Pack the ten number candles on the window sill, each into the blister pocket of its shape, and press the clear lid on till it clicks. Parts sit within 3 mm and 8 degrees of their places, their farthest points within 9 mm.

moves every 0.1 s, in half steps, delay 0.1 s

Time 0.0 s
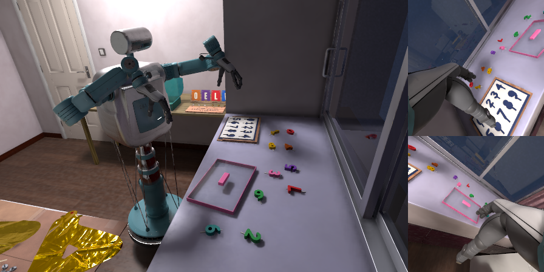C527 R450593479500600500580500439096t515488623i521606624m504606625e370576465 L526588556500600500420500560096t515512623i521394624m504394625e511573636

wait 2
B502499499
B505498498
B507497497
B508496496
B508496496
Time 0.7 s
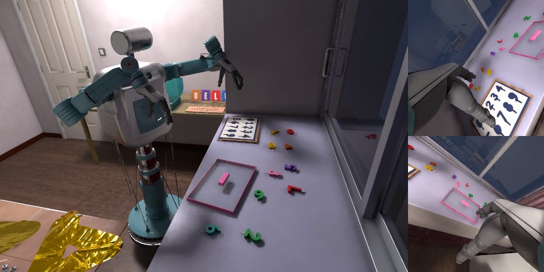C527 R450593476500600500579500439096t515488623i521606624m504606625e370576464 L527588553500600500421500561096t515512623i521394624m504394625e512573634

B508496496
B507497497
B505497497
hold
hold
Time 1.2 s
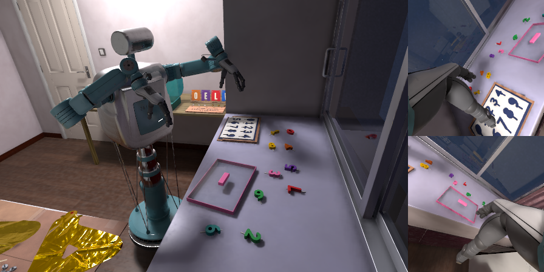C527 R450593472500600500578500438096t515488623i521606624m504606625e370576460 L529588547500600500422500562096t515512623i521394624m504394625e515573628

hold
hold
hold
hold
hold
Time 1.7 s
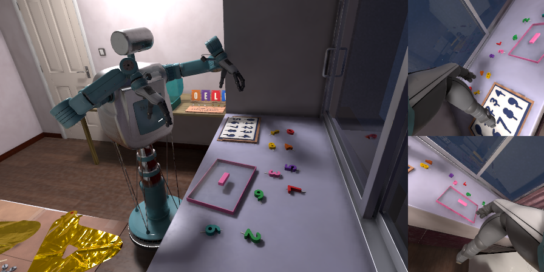C527 R450593472500600500578500438096t515488623i521606624m504606625e370576460 L528588547500600500422500562096t515512623i521394624m504394625e515573628

hold
hold
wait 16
B503493500
B507480500
B511467500
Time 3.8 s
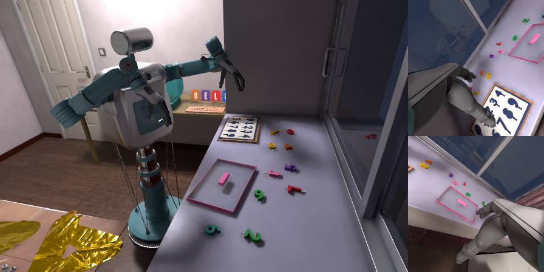C527 R450592471500600500578500438096t515488623i521606624m504606625e370576459 L528588547500600500422500562096t515512623i521394624m504394625e514573627

B513463500
B512468500
B507482500
B505494499
B510498495
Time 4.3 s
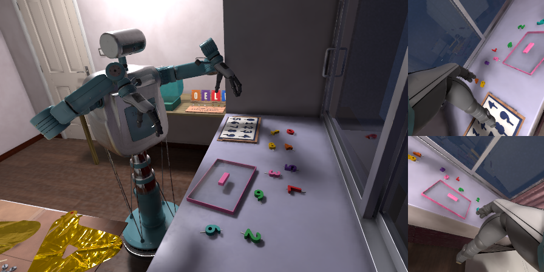C527 R444593454500600500578500438096t515488623i521606624m504606625e365576443 L522588529500600500422500562096t515512623i521394624m504394625e509573610

B519495490
B530490484
B539486479
B547482475
B553480473
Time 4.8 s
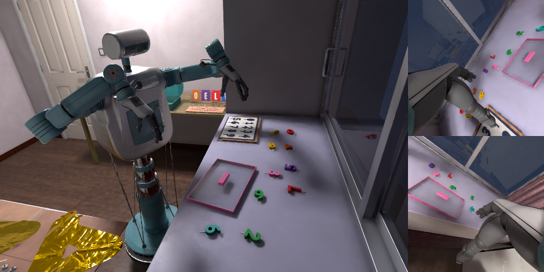C527 R446593438500600500575500433096t515488623i521606624m504606625e366576433 L529588509500600500425500566096t515512623i521394624m504394625e518573594

B557478470
B560477468
B561477468
B560477468
B558478469
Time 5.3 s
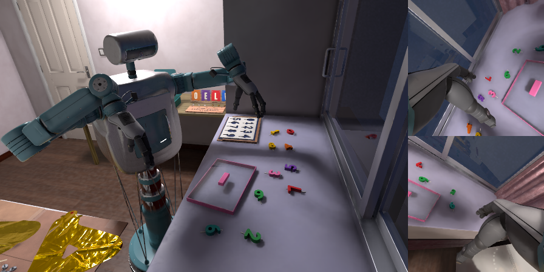C527 R447593401500600500566500425096t515488623i521606624m504606625e366576406 L537588462500600500434500575096t515512623i521394624m504394625e536573549

B554480471
B549482474
B542484478
B534488482
B524491487
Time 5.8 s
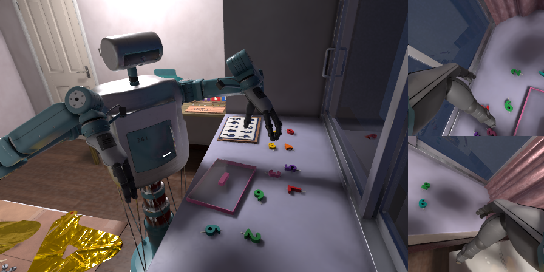C527 R444593370500600500558500419096t515488623i521606624m504606625e364576383 L540588422500600500441500581096t515512623i521394624m504394625e548573506

B514495492
B505498497
hold
hold
hold
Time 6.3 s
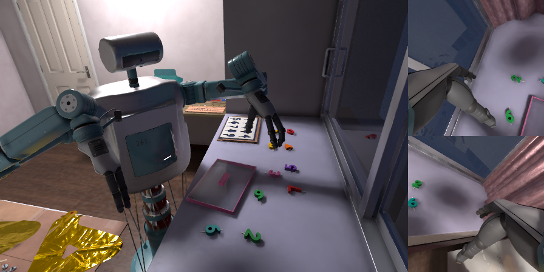C527 R442593365500600500557500418096t515488623i521606624m504606625e363576377 L539588415500600500443500582096t515512623i521394624m504394625e550573495

hold
L497512492500498500500t500497501i500503501m500503500
L494524483500494500500t500492501i500508501m500509500
L491542469500490500500t500488501i500511501m500512500
L488558458500486500500t500488500i500512500m500512500
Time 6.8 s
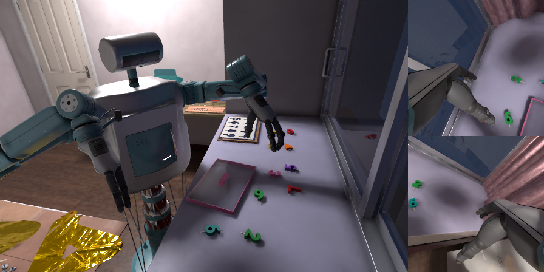C527 R442593365500600500557500418096t515488623i521606624m504606625e363576377 L539591412500600500441500581092t515507624i521401626m504400625e550574494

L483572445500482500500t500489500i500511500m500512500
L481584438500480500500t500488500i500511500m500512500
L480588434500480500500t500495500i500503500m500502500
L480590434499480499500t500485500i500508500m500504500
L480590434499480499500t500497500i500503500m500503500e462532442
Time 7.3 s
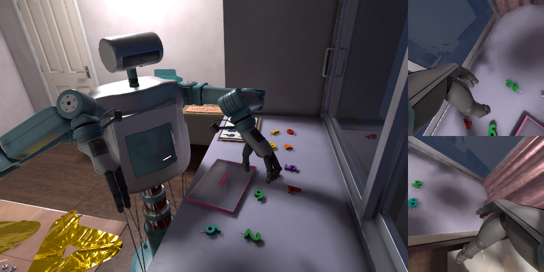C527 R443593365500600500557500418096t515488623i521606624m504606625e363576377 L534612396500600501428499569062t515491624i521415626m504414625e544582481

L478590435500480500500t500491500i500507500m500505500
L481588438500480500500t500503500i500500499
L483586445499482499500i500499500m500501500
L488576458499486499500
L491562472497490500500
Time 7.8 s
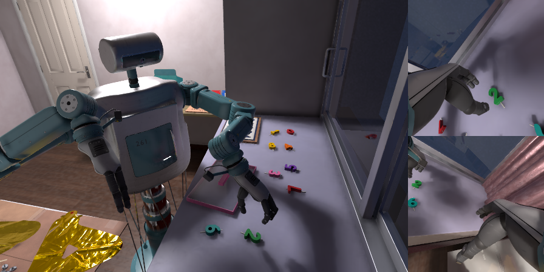C527 R442593365500600500557500418096t515488623i521606624m504606625e363576377 L529636380500600501417499555053t515487625i521419625m504418625e531591465

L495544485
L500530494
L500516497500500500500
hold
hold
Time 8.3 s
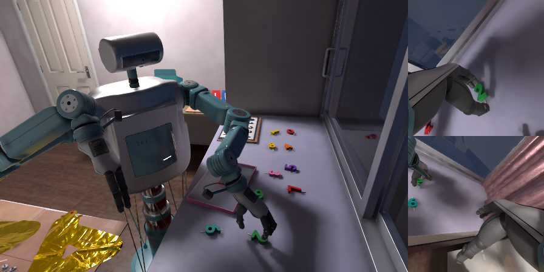C527 R443593365500600500557500418096t515488623i521606624m504606625e363576377 L528645377500600500415500553055t515488625i521418626m504418625e526597462

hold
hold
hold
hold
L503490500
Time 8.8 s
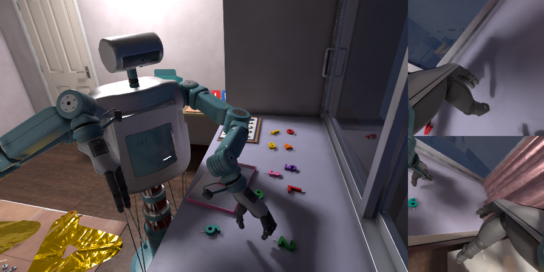C527 R442593365500600500557500418096t515488623i521606624m504606625e363576377 L528645377500600500415500553055t515488625i521418626m504418625e526597462

L510482498
L524478492500502500500
L539480488500504500500e503482500
L555490483500504500500e500482497
L562500481499504499500
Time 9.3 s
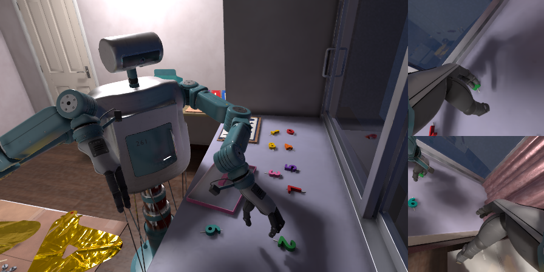C527 R442593365500600500557500418096t515488623i521606624m504606625e363576377 L534640375500600500416499554055t515488625i521418626m504418625e527594461

L552512483499504499500
L538518486500504500500
L521518492
L508516497
hold
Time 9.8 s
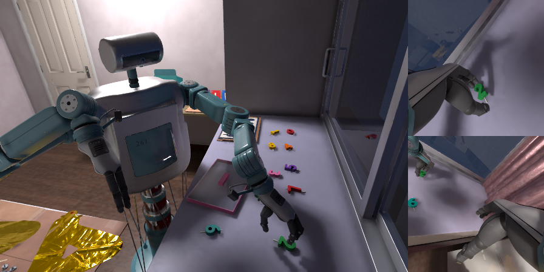C527 R442593365500600500557500418096t515488623i521606624m504606625e363576377 L545644372499600500418499557055t515488625i521418626m504418625e524593459

L501504501
hold
hold
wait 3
L500490500
L500480500
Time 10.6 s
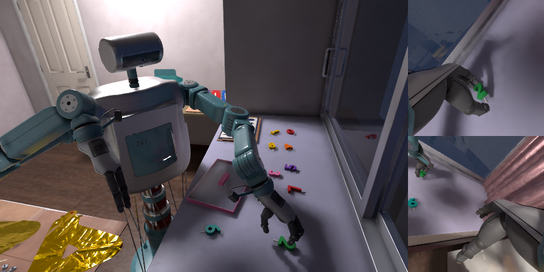C527 R442593365500600500557500418096t515488623i521606624m504606625e363576377 L545645372500600500418500557055t515488625i521418626m504418625e524594460

L500470500
L500468500
L499478499
hold
hold
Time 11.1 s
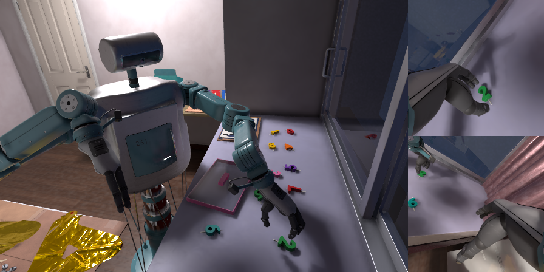C527 R442593365500600500557500418096t515488623i521606624m504606625e363576377 L545638372500600500418500557055t515488625i521418626m504418625e525591460

hold
B499500495
B499500481
B500500464
B500500454
L499500499 B500500456
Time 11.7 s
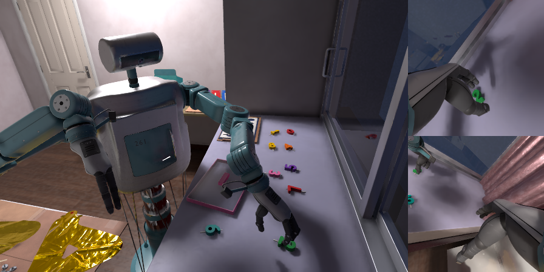C527 R435593365500600500552500414096t515488623i521606624m504606625e356576381 L538638365500600500421500561055t515488625i521418626m504418625e523591454

B500500469
hold
hold
hold
hold
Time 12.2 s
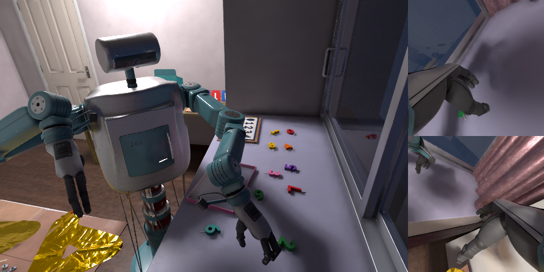C527 R423593364500600500544500410096t515488623i521606624m504606625e346576387 L525638355500600500427500568055t515488625i521418626m504418625e518591445

hold
L512500508500498500500
L527500515500494500500
L547500526500490500500
L562500534500488500500
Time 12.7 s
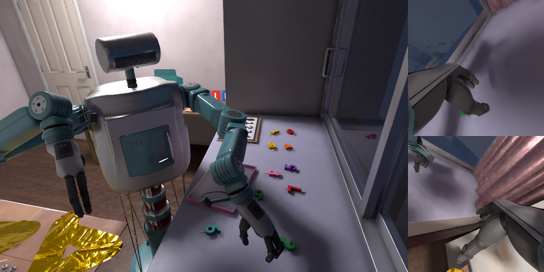C527 R423593364500600500544500410096t515488623i521606624m504606625e346576387 L528638357500600500425500567055t515488625i521418626m504418625e520591446

L575502543500484500500
L582506547500484500500
L572518541500486500500
L552528530500490500500
L527528515500494500500
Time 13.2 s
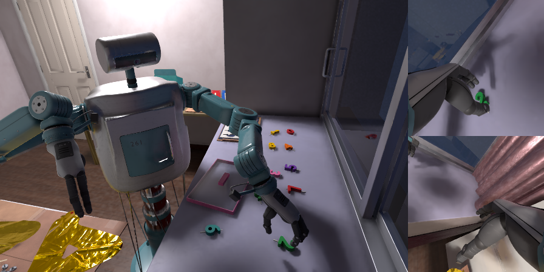C527 R423593364500600500544500410096t515488623i521606624m504606625e346576387 L547640367500600500417500556055t515488625i521418626m504418625e532594455

L511524505e503502503
Le500500497
L500502500
hold
L500500500
